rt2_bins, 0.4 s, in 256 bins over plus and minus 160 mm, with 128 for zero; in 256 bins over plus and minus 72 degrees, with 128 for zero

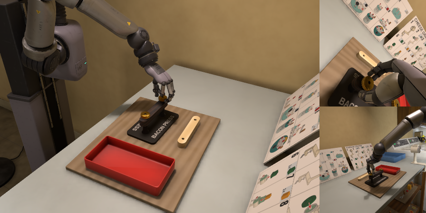R 499 -149 94, -1 0 -100, 90 -43 -1, 34, tips 13 16 105, 20 63 105, 5 62 105, -8 33 55. Base. Camera 682 -906 559, -21 81 -54, 96 26 3

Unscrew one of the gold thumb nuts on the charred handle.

0 129 127 128 128 128 49 146 128 128 128 128 128 128 128 128 128 128 128 128 128 128 128
